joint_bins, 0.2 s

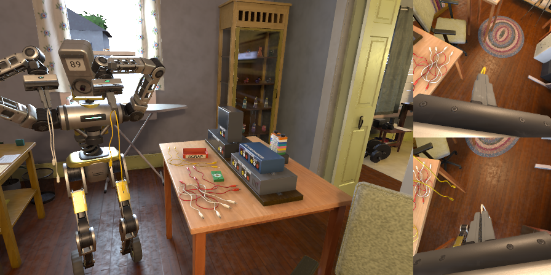R joints 141 53 -78 118 -60 105 63, 309 -180 1214, 46 9 -88, 17 -98 -1, 3. L joints 149 19 -105 98 -79 80 79, 453 39 1217, 71 5 -71, 6 -100 -1, 0. Torso joints 350. Base. Camera 1449 -148 1409, -81 50 -31, 52 86 2

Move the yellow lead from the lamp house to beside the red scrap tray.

128 128 128 128 128 128 128 9 128 128 128 128 128 128 128 0 128 131 128 130
